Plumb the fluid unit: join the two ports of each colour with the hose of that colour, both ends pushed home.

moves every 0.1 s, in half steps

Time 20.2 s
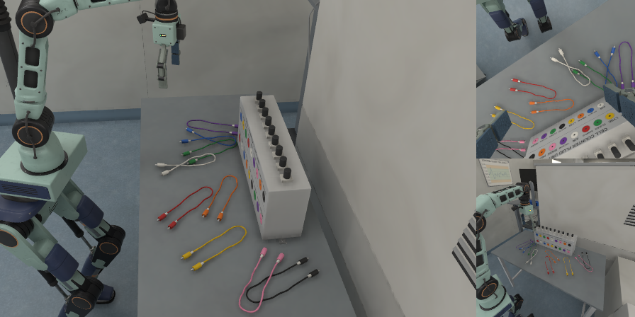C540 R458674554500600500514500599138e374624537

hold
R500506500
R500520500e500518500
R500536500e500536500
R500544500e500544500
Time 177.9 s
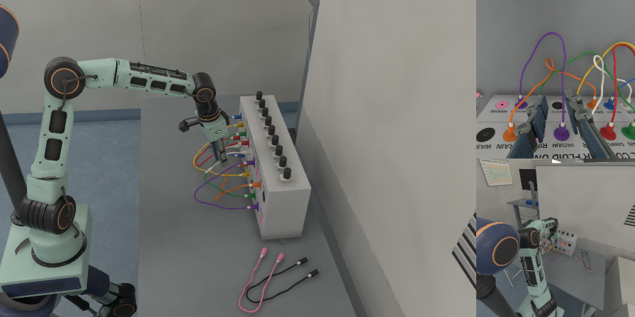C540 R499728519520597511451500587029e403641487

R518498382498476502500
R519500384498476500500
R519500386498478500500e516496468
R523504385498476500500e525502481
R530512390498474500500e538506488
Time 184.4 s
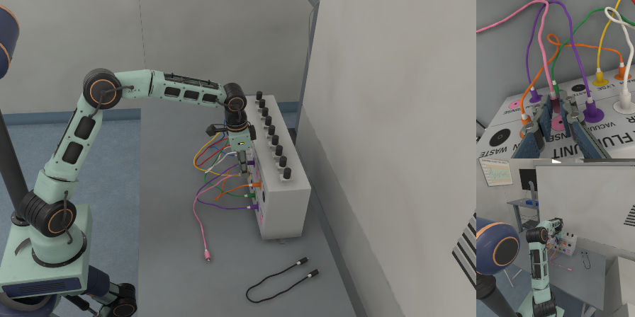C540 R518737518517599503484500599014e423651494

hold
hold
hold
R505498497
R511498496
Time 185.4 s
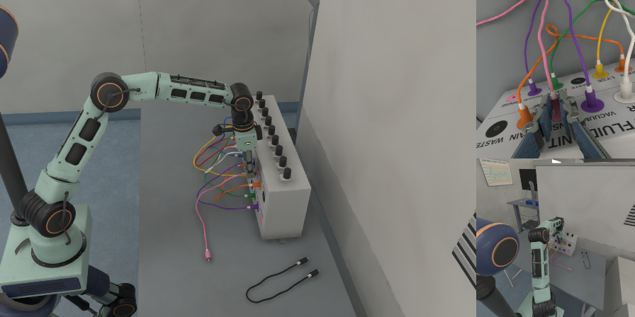C540 R523737518516599502484500599013e427654495

R533498503502500491500
R540498506502500489500
R546498507501500487500
R542496506
hold
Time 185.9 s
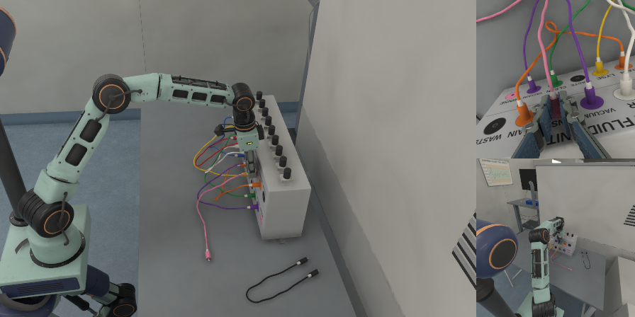C540 R524737519517599502484500599014e429656496

R527498503502500491500
R512498500503500493500
R504498499501500496500
R498498498502500498500
R497498496
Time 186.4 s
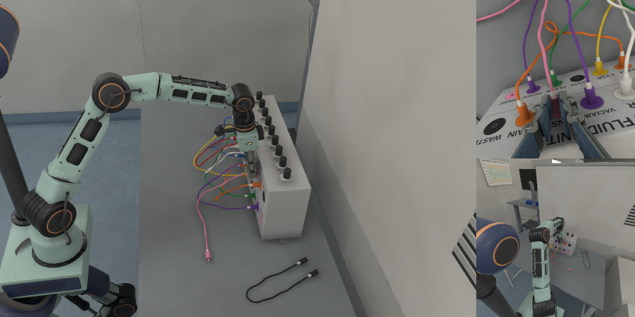C540 R524737519517598503484500599014e428654495

hold
hold
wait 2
Re503494487
R496498499498500500515e507492482
R498498498
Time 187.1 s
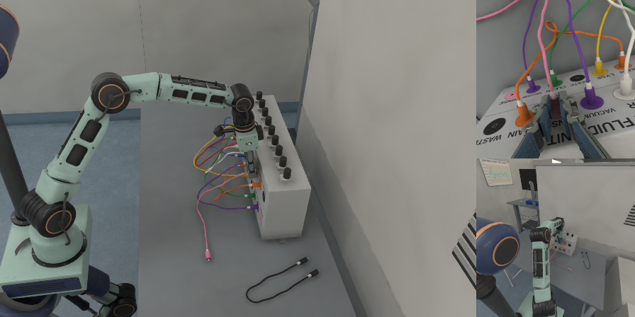C540 R524737519518598503483500599014e428653492

R498500500
R500502502
R496496501
R477472497500502500500
R451450492500506500500
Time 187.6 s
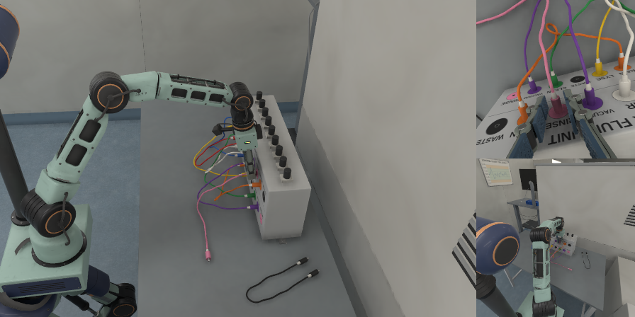C540 R522735518518598503484500599029e426651491

R426436487500516498500
R408440482500526498500
R400454470500536498500
R400468453500544498500
R408478431500548500500
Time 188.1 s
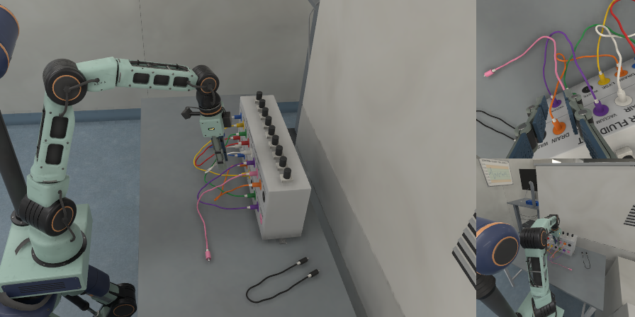C540 R498721511521598498511500599029e404638478

R420486412498550502500
R432494400498550502500
R439498394498548502500
R447506391498550500500
R457518391495554497500
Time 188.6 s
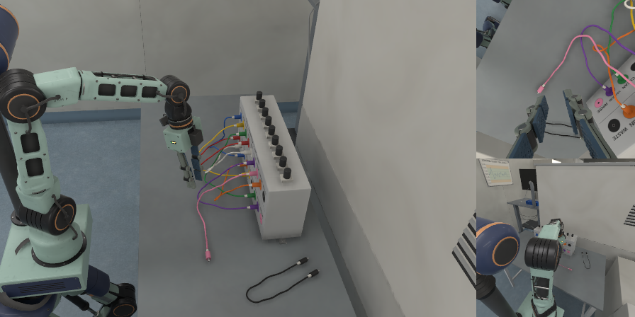C540 R480720485518598489554499584029e391633452

R475538401491560494500
R495560415483566489500
R522584448477562486500
R544598476472556485500
R556604496471550488500e591530671
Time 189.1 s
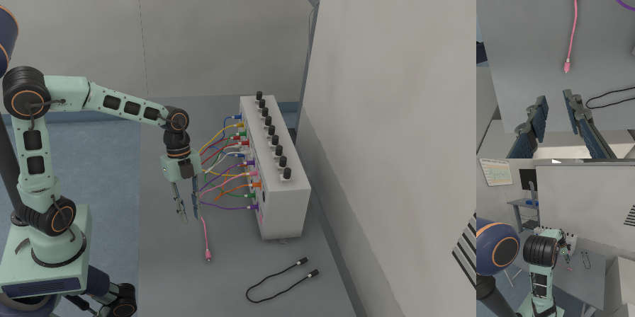C540 R481737467516592465590501543029e396634462

R558602504471544490500e596554674
R546594507476532491500e583566642
R531586504485522495500e566562601
R518570500493512495500
R509554502497504496500
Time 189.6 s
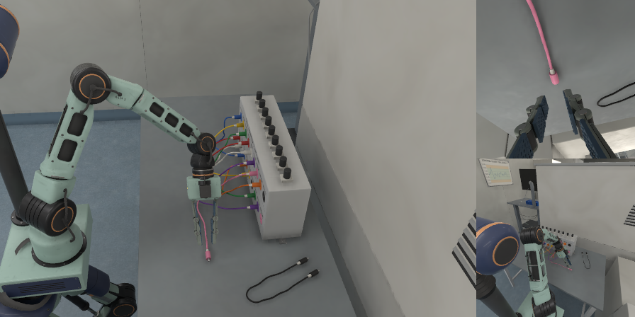C540 R492761468509583444599501516029e417649496

R502530502
hold
hold
hold
R502512498498500500500
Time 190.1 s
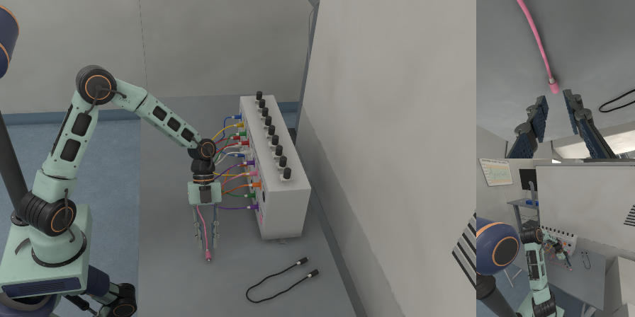C540 R492765468509582444599500516029e418651498

R503524495
R504532497
R502532498
R500524500
R500516500
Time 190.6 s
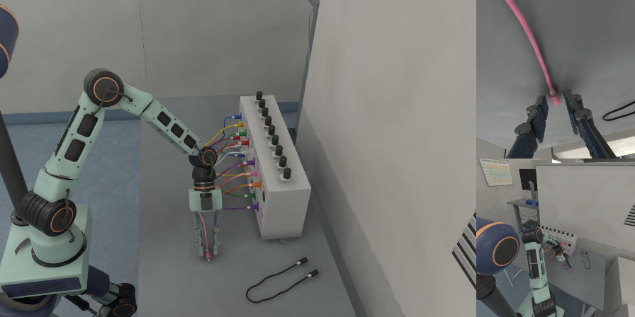C540 R492772467509582443599500516029e422655502

R500508500
hold
R500502500500500500490
R500502500500500500490
R500502500500500500490
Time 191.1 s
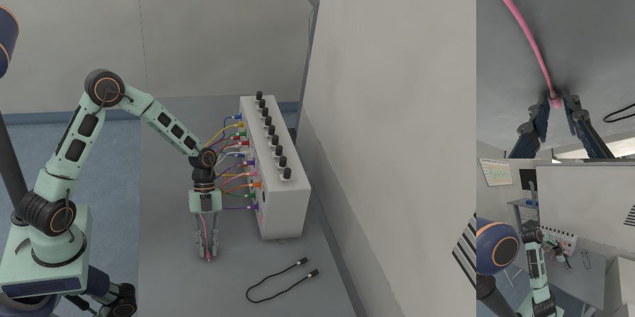C540 R492773467509582443599500516024e422655502

R500502500500500500484
hold
hold
hold
hold
hold
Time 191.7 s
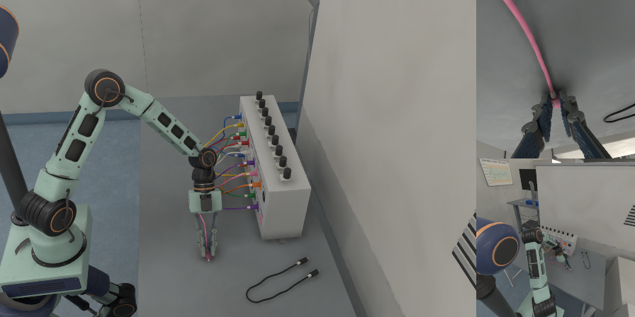C540 R492773467509582443599500516014e422656502

hold
hold
hold
hold
hold
R502470502502496500500
